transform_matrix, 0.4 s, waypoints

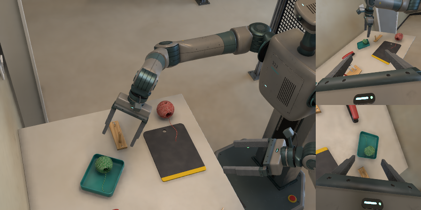R 831 -89 161, 43 6 -90, 68 -68 28, 103. L 564 233 268, 59 -67 -46, -79 -59 -16, 128. Camera 1216 759 1344, -37 -57 -73, -87 49 6
right matrix: 0.595 0.678 0.432 0.831 0.731 -0.679 0.058 -0.089 0.333 0.281 -0.900 0.161; gripper: 0.103
left matrix: 0.160 -0.790 0.591 0.564 -0.458 -0.590 -0.665 0.233 0.875 -0.164 -0.456 0.268; gripper: 0.128

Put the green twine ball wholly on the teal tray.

done
